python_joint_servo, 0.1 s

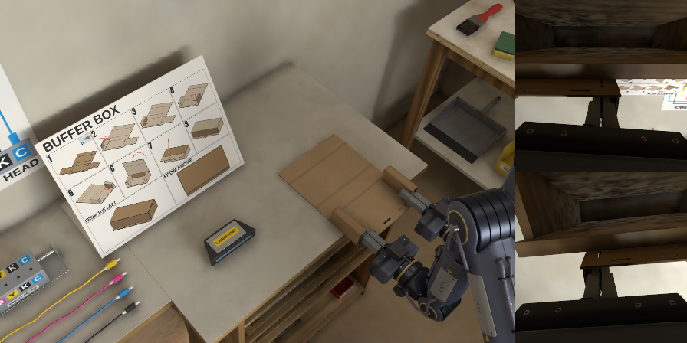R joints -28 63 -11 127 22 -95 -7, 526 -80 25, 100 1 0, -1 100 0, 2. L joints -34 65 -17 126 26 -93 -6, 525 83 25, 100 1 1, -1 100 9, 2. Torso joints 411. Base. Camera 212 695 1096, 45 -40 -80, -66 -75 2
right.servo_j([-0.483, 1.099, -0.192, 2.208, 0.382, -1.651, -0.130])
right.gripper.move(0.002)
left.servo_j([-0.591, 1.134, -0.302, 2.207, 0.448, -1.626, -0.111])
left.gripper.move(0.002)
torso.move(0.411)
base.move(0.000, 0.000, 0.000)

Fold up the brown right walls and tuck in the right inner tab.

right.servo_j([-0.476, 1.126, -0.196, 2.197, 0.376, -1.675, -0.119])
right.gripper.move(0.000)
left.servo_j([-0.595, 1.121, -0.303, 2.210, 0.450, -1.599, -0.126])
left.gripper.move(0.000)
